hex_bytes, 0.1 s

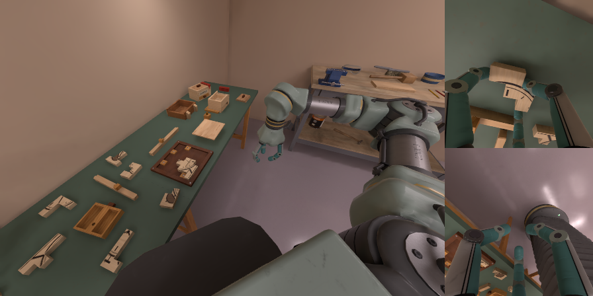R 171 436 403, 0 100 0, 2 0 -100, 39, tips 0 -25 146, 20 11 147, -30 17 147. L -761 584 27, 0 100 0, -43 0 90, 71, tips 0 13 147, 50 -30 146, -50 -30 146. Base. Camera 606, 0 70 72, 100 0 0

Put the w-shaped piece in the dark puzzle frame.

800800800800800800BAF8008008008008008008008008007DD80D70C7F98167C79A4800800800800800800800800800800800800
